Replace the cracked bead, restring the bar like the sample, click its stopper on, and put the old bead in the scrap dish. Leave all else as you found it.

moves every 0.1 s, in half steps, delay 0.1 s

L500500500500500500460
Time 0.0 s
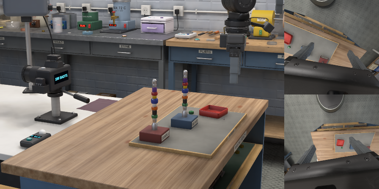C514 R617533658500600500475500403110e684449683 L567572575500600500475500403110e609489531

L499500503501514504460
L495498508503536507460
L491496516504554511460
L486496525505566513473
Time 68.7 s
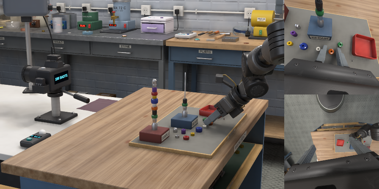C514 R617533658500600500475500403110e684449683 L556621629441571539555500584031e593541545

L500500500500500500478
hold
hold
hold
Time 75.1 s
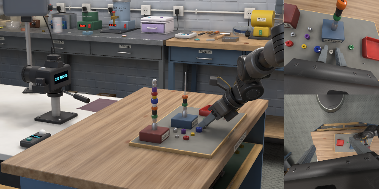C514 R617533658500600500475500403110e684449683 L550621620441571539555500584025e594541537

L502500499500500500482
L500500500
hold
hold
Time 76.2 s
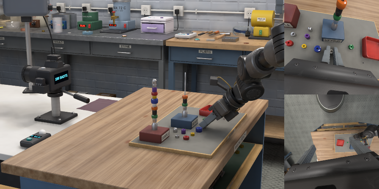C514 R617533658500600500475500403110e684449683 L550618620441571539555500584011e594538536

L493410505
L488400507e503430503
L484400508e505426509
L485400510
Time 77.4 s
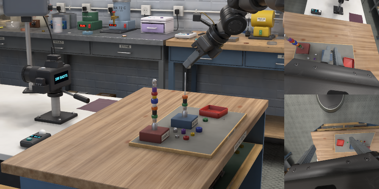C514 R617533658500600500475500403110e684449683 L536573628441571539555500584011e596513544

hold
hold
hold
L501508502
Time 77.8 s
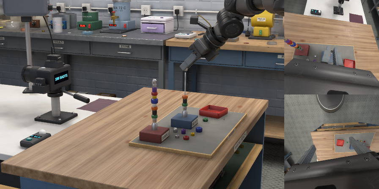C514 R617533657500600500475500403110e684449683 L535574628441570539555500584011e596513544

L501516502
L500534500e497512503
L500550500
L500566500
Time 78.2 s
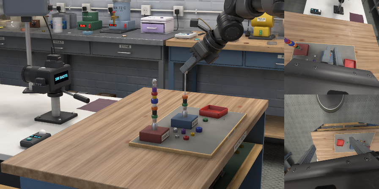C514 R617533658500600500475500403110e684449683 L535580628441571539555500584011e596516545

L500572500
L500560500
L500542500
L500522500
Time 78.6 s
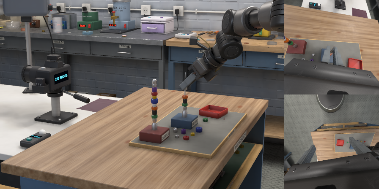C514 R617533658500600500475500403110e684449683 L535593628441571539555500584011e594524545

L502514499500500500516
hold
hold
hold
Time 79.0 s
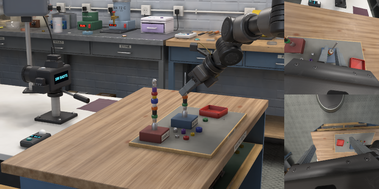C514 R617533658500600500475500403110e684449683 L535595628441571539555500584027e594526545

hold
hold
L522496485
L542498471
L545520455
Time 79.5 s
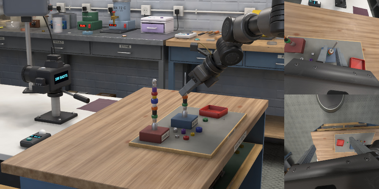C514 R617533658500600500475500403110e684449683 L538595626441571539555500584027e594525541

L535550446500500500507
L523576442
L513586446e504550454
L506576461e504540471
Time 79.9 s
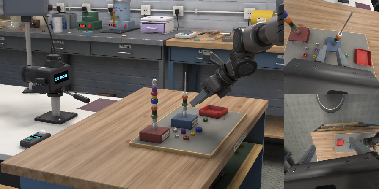C514 R617533658500600500475500403110e684449683 L544606615441570539555500584034e596533530

L503554480e502534484
L502528493e500520494
hold
hold
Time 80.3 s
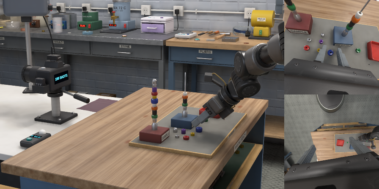C514 R617533658500600500475500403110e684449683 L545616611441570539555500584034e596537528

L502500499
L502502499
L500514500
L500526500
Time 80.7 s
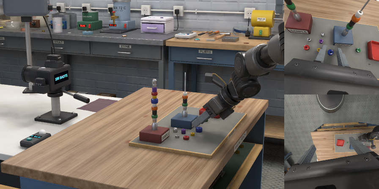C514 R617533658500600500475500403110e684449683 L545617611441570539555500584034e596538528

L500524500
L501514502
L500506500
hold
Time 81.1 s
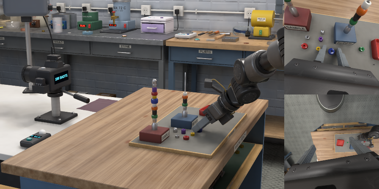C514 R617533658500600500475500403110e684449683 L545621611441571539555500584034e596541529

hold
L500498500500500500476
hold
hold
hold
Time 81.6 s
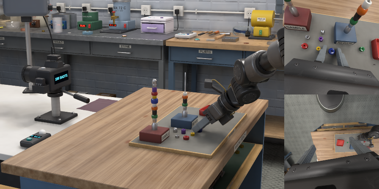C514 R617533658500600500475500403110e684449683 L545621611441571539555500584021e596541529

hold
hold
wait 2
L501478502
L501454502
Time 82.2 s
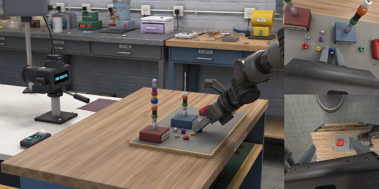C514 R617533658500600500475500403110e684449683 L545619611441570539555500584020e596540528

L498426505
L494410513
L489400517e501432513
L489402521e503430518
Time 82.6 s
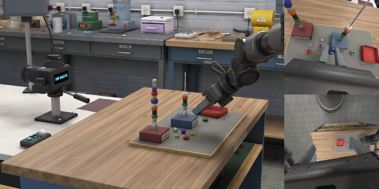C514 R617533658500600500475500403110e684449683 L544602613441570539555500584020e596529529

L489402521e503436520
L489402521e507436519
L487402522
L485412527
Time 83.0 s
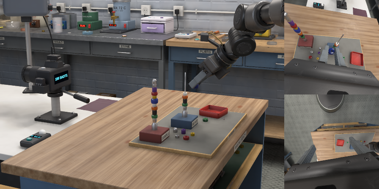C514 R617533658500600500475500403110e684449683 L541581618441570539555500584020e597515533

L475436542
L469464553
L474496544
L485514527
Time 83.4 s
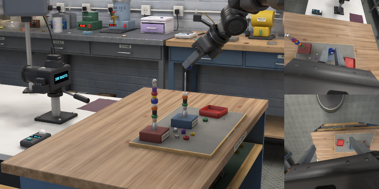C514 R617533658500600500475500403110e684449683 L536572627441571539555500584020e597511543

L494514511
hold
hold
hold
